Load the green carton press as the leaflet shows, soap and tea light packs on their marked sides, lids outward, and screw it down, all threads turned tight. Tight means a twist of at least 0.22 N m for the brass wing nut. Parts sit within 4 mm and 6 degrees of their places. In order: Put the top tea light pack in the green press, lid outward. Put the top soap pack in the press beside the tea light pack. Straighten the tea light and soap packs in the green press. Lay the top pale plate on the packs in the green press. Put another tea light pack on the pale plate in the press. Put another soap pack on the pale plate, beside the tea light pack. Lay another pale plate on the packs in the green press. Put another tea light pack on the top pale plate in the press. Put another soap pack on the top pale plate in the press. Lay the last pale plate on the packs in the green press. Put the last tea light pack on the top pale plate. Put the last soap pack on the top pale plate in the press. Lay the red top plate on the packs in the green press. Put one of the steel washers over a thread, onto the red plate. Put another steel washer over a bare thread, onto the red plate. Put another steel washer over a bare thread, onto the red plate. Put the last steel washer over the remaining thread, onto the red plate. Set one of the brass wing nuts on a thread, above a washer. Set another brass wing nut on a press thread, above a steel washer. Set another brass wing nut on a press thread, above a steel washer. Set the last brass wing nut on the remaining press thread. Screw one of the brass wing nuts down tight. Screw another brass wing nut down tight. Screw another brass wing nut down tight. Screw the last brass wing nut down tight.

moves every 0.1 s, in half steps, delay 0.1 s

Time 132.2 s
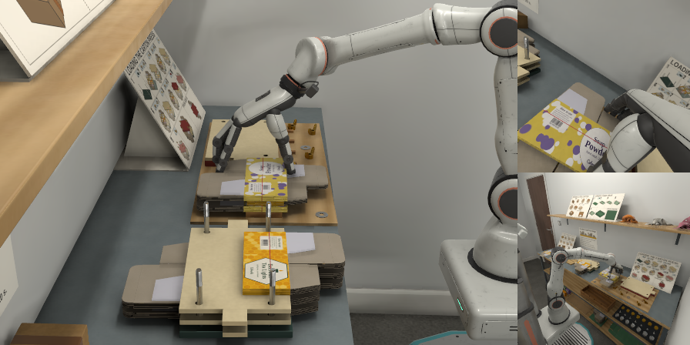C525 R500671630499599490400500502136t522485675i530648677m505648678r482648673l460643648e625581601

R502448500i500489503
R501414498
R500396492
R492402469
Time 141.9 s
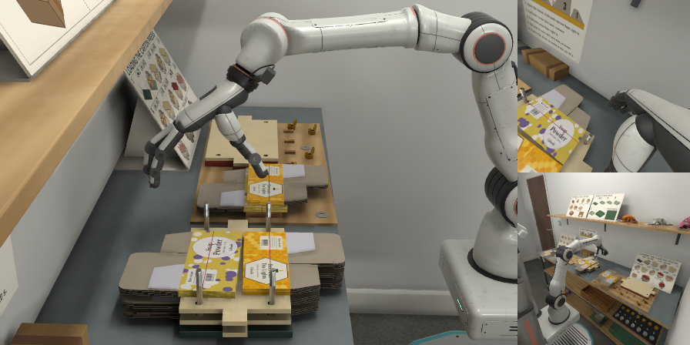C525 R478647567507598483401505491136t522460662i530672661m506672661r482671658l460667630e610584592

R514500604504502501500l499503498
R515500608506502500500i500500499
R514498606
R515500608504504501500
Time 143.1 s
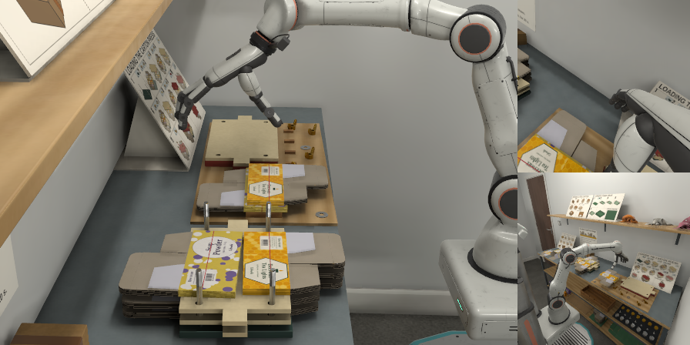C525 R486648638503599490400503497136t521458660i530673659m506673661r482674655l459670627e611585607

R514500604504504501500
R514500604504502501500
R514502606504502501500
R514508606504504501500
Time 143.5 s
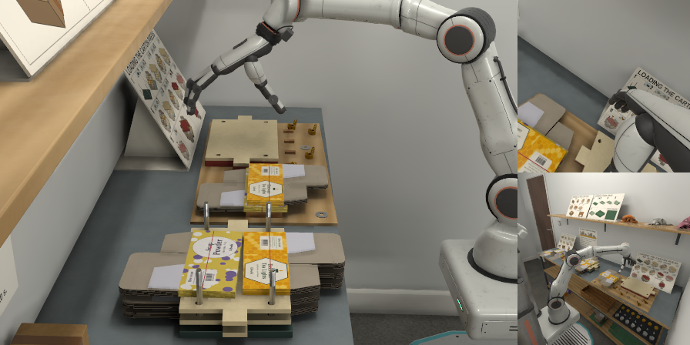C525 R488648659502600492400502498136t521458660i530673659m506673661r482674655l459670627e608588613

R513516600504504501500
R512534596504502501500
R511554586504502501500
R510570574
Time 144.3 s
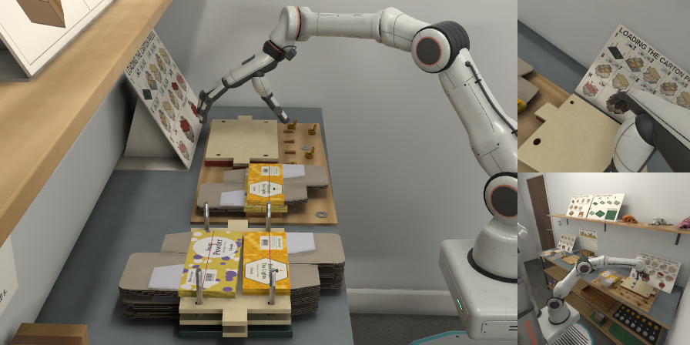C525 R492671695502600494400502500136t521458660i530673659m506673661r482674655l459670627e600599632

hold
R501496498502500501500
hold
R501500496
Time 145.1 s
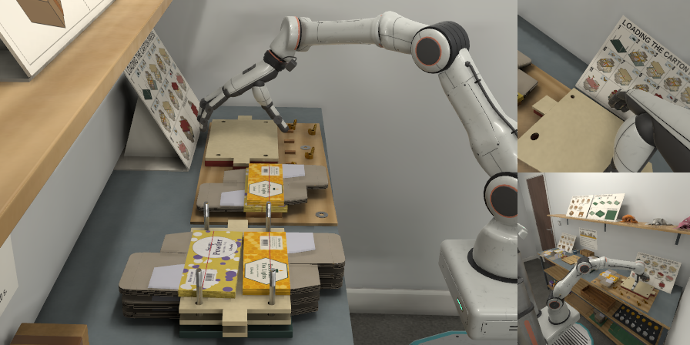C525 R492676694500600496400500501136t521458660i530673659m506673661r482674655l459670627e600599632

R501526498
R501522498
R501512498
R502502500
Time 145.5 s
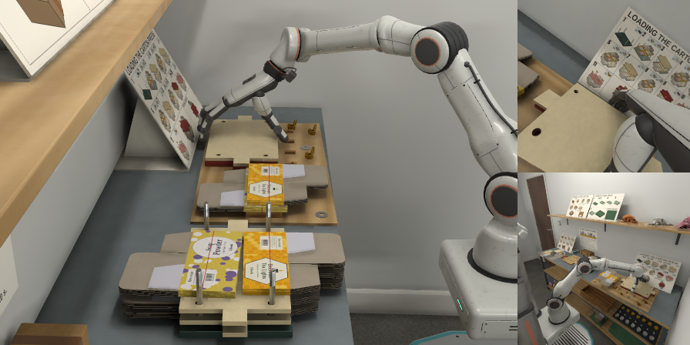C525 R492682694500600495400500501136t521458660i530673659m506673661r482674655l459670627e600599632

hold
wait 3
R503496495
hold
hold
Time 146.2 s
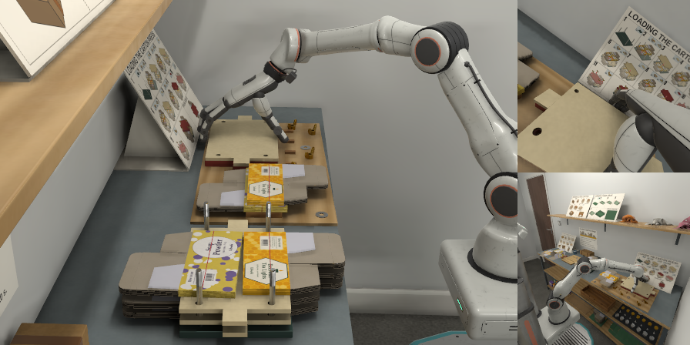C525 R492682693500600496400500501136t521458660i530673659m506673661r482674655l459670627e600599632

R501498498
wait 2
Rt500507504i500495505m500495505r500494505l501496504
Rt500512507i500490509m500489509r500489509l502490509
Rt500512507i500488510m500488510r500488510l501489510
Rt500501502i500498502m500499500r500498502l500495504
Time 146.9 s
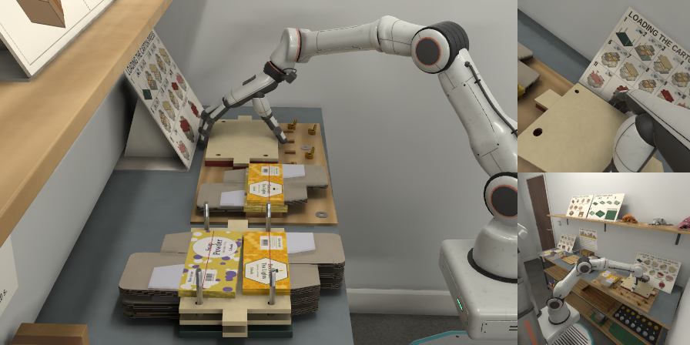C525 R492682693500600496400500501136t521463663i530668665m506668667r482668662l460663634e600599632

Rt500506503i499496500m500498498r500497501
Rt500516507i499492501m500496498l500501499
Rt500524509i499487504m500493501r500495502
hold
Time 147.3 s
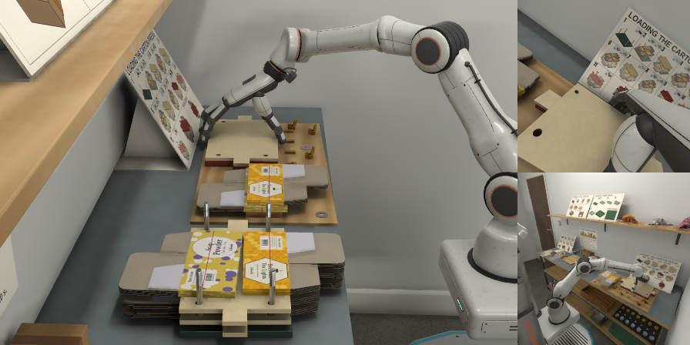C525 R492682693500600496400500501136t522465665i530667664m506668665r482667662l460660636e600599632

Rt500527509i500483508m500488505l500496503
Rt500526509r501495502
Ri500483507
hold
hold
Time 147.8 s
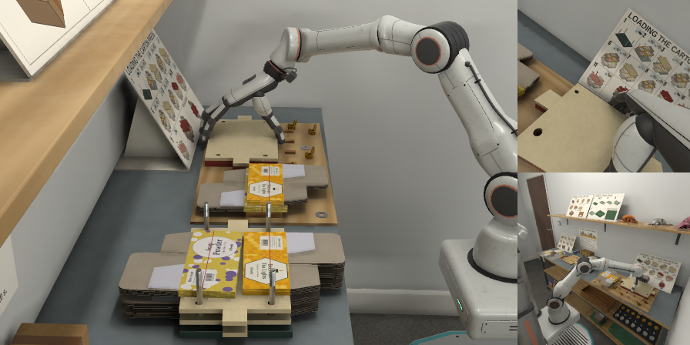C525 R492682693500600496400500501136t522466665i530667665m506667667r482667662l460657639e600599632

Rt499522508i500485506m500490503
Rt499520507i500486506
Rt499518507i500487506m500491503
Rt498517506
R502498500t498516506
Rt498515505
R501496498502500500500i500487505
R503494497t497514505r500495502
hold
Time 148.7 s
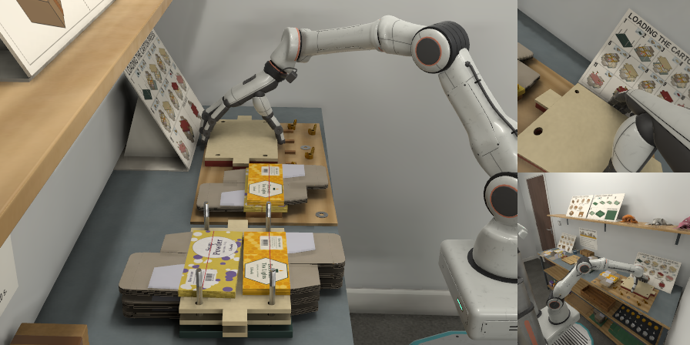C525 R492682693500600496400500500136t523467665i530668665m506668667r482668662l460657639e600599632

R502492500
R502490500r501495502
R502490500
R501490498
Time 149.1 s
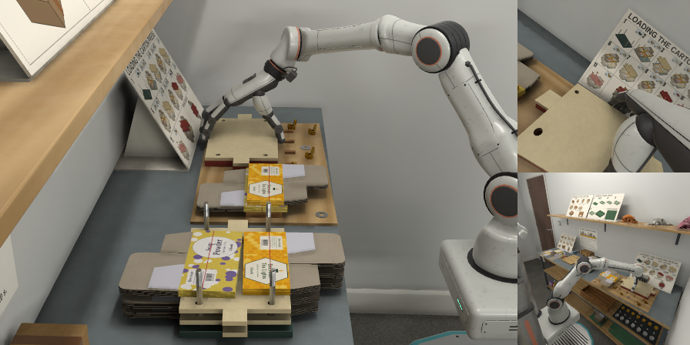C525 R492681693500600496400500501136t522467665i530668665m506668667r482668662l460657639e600599632

R501488498
R501488498
R502488500
R502490500t496513505
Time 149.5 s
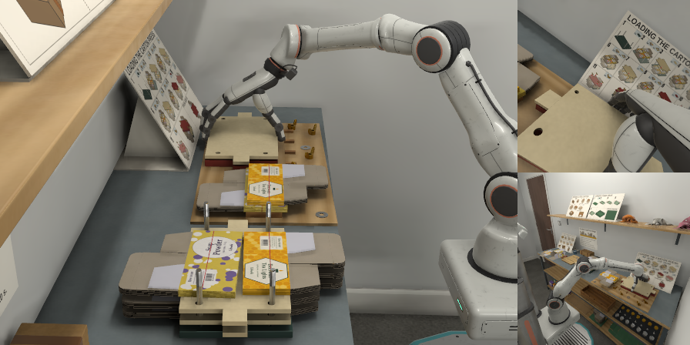C525 R492679693500600496400500501136t522467665i530668665m506668667r482668662l460657639e601598631

hold
hold
R501474498
R501450498
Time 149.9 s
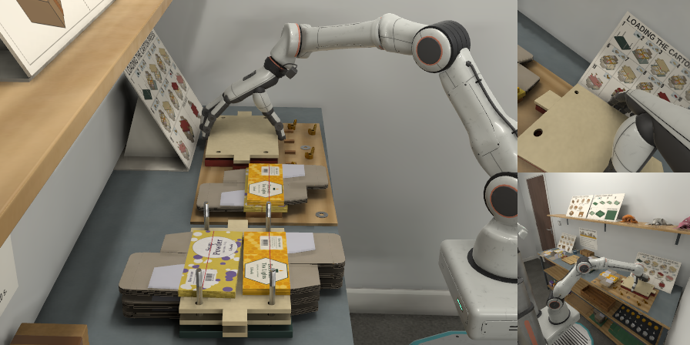C525 R492678693500600496400500501136t521467665i530668665m506668667r482668662l460657639e601598631

R501434498
R501432498
R501428498
R503426495
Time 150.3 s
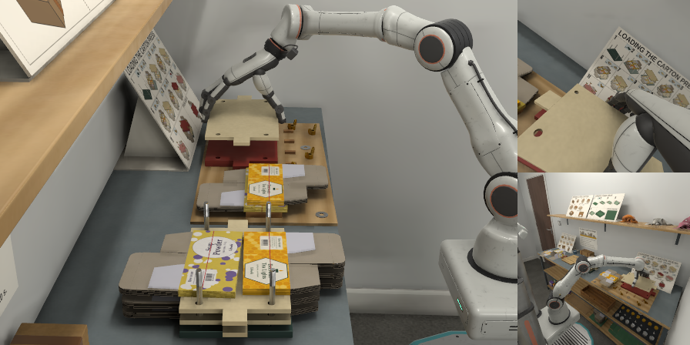C525 R492663693500600497400500501136t521467665i530668665m506668667r482668662l460657639e602597630

R503430481
R502436460
R501458430
R501480405
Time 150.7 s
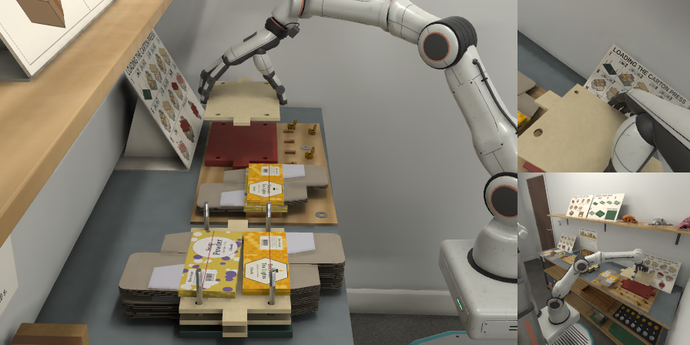C525 R492651685500600496400500501136t521467665i530668665m506668667r482668662l460657639e604593625

R501492390
R503494390
R502496394498498500500
R502496394t499513504m500491502r500495502
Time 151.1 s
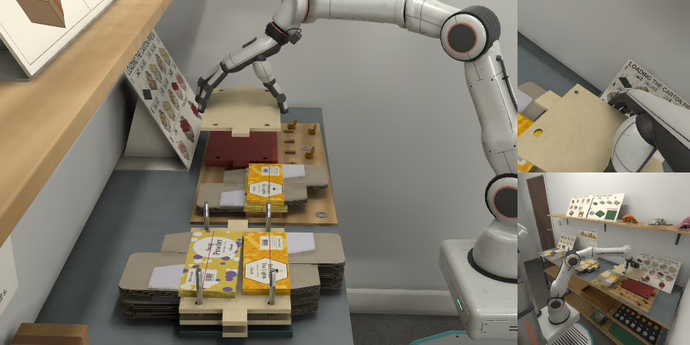C525 R492650661499600496400500501136t521467665i530668665m506668667r482668662l460657639e613586612

R502496394
R502496394
R502496394
R503496392t496512505
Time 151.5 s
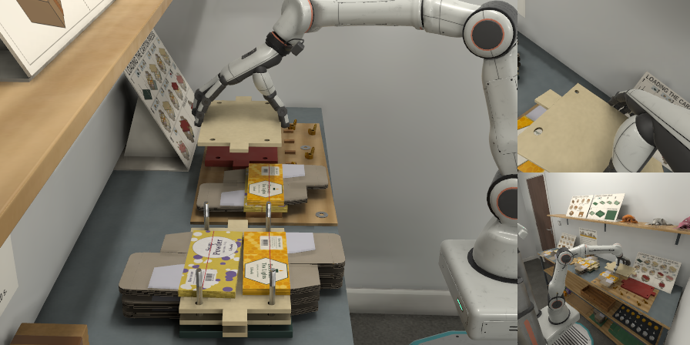C525 R492650638500600496400500500136t523467665i530668665m506668667r482668662l460657639e620582603

R503496392
R502496392498498500500
R503496396
R503496396
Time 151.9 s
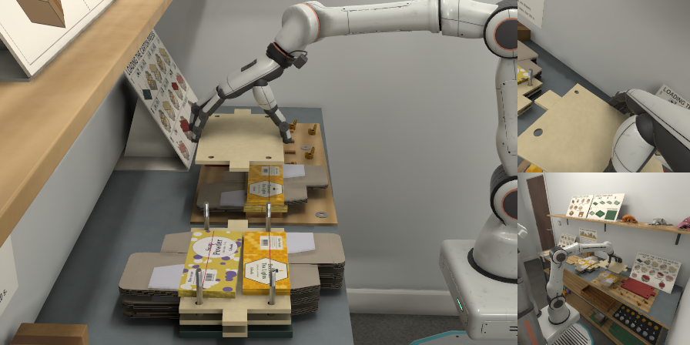C525 R492650614499600496400499500136t521467665i530668665m506668667r482668662l460657639e626580597

R502496394
R501496397
R503498396
R502496394498498500500
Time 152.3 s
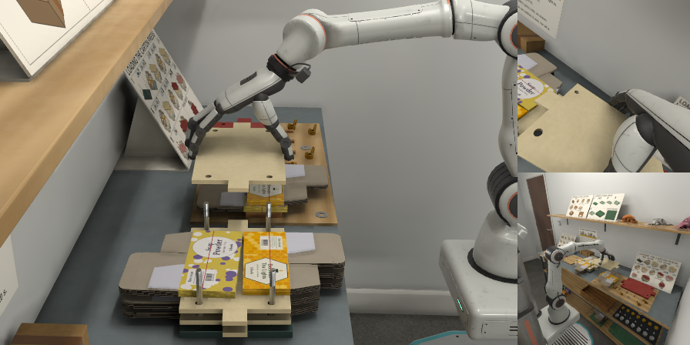C525 R492650591499600496400499500136t521467665i530668665m506668667r482668662l460657639e629579594

R502494394
R503496396
R503496396
R503496396
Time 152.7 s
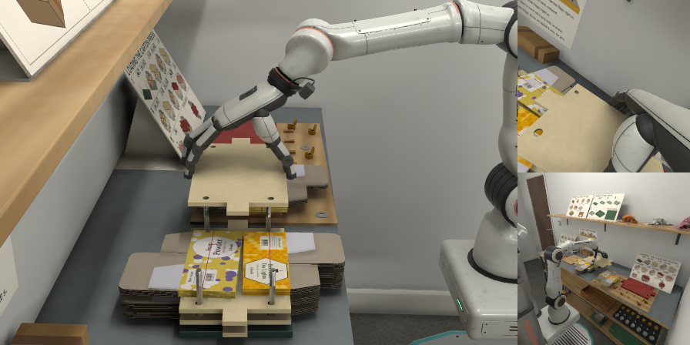C525 R492650567499600496400499499136t521467665i530668665m506668667r482668662l460657639e628580591

R501498397498498500500
R502500401
R503498406
R504500417
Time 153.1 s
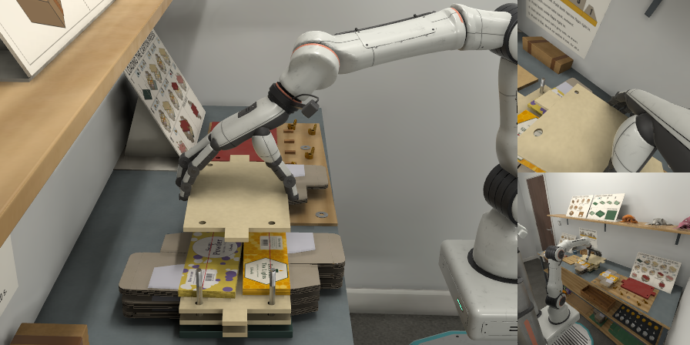C525 R492650547499600496400499499136t521467665i530668665m506668667r482668662l460657639e625580588

R503500437
R502500458
R501496481
hold
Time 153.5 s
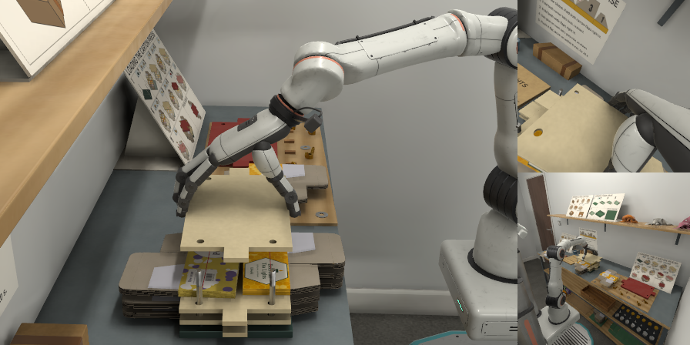C525 R492651535499600496400499499136t521467665i530668665m506668667r482668662l460657639e621581584

hold
hold
R502496501498500500500
R502498500
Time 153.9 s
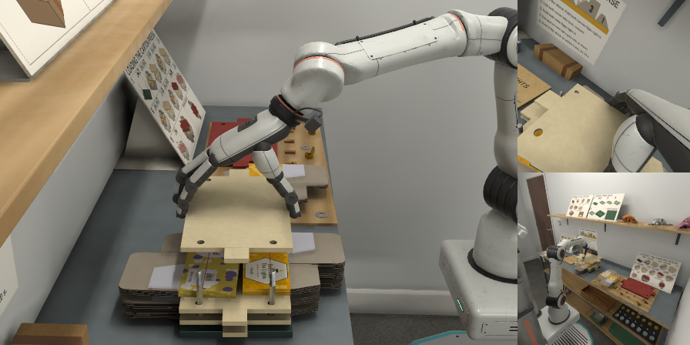C525 R492651534499600496400499499136t521467665i530668665m506668667r482668662l460657639e621581584

R502500485
R502504467
R502508458
R500510461498500500500
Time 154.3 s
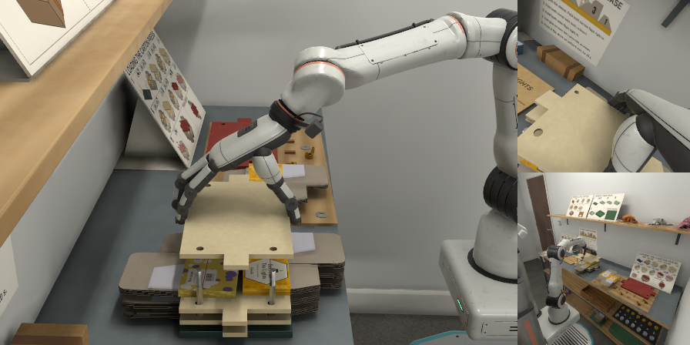C525 R492653528499600495400499499136t521467665i530668665m506668667r482668662l460657639e619582582

R500510477
R502510493
R502510501
R502512501i501486506m501491503
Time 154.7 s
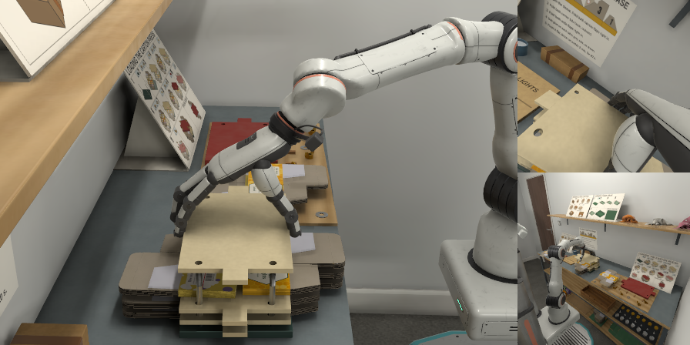C525 R492656525499600495400499499136t521467665i530668665m506668667r482668662l460657639e618583581

R502518501
R502524501
R503534503
R501538504
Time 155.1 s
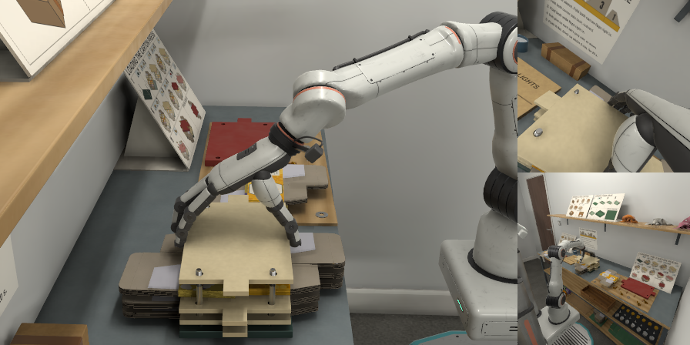C525 R492661525499600494400499499136t521467665i531668665m506668667r482668662l460657639e618583581

R501532504
R502518501
R502506501
hold
